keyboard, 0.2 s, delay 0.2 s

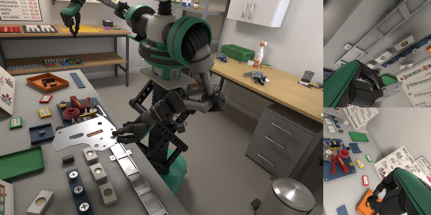R -433 230 1084, 1 100 0, -38 0 -92, 2, tips 15 35 124, 16 59 125, 6 45 63, -10 42 56, -22 42 51. L -105 410 496, -89 -9 -44, 15 -98 -12, 0, tips 14 -41 124, 25 -52 124, 6 -53 125, -10 -43 56, -22 -42 51. Base. Camera 537, 5 51 86, 100 -10 0

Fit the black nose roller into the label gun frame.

R> d27 s41 e3 x2 L> thumb 0 0 -1 index 1 -1 0
